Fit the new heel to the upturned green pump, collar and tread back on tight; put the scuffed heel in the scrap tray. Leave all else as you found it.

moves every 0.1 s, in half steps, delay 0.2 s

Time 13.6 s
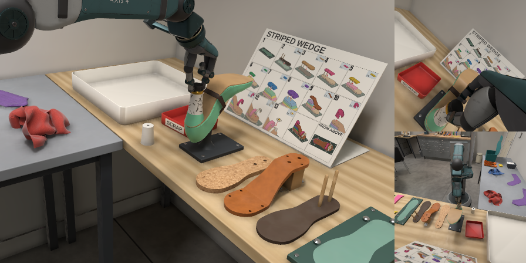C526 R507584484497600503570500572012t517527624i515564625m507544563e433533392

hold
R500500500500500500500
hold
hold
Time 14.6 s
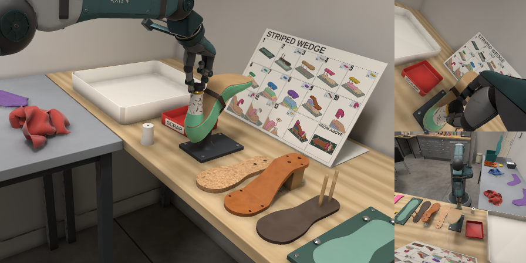C526 R507584485500600500565500576016t516524625i515566626m507545562e433533393

Rt500499500i500503500
Rm500500506
R507498492t500502500m500500506
R518496482500504500500
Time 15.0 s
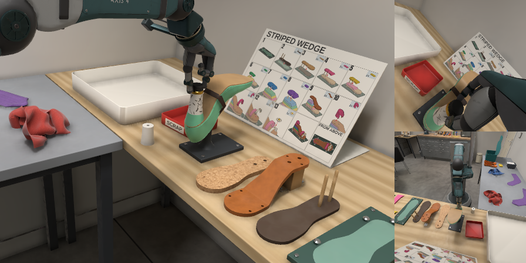C526 R507584485500600500565500576023t515520624i515572626m507544568e433533393

R513496469m499500502
R491498461500504500500m499500502
R475498471500500500500
R476498498500498500500
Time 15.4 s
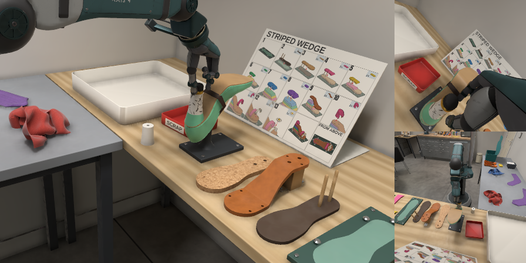C526 R509584480500600500567500575021t516522625i515572626m506544573e433532391

R480500520500496500500
R475500526500494500500i502494499
R464500527500492500500i502492499
R459500523499492502500i503487499
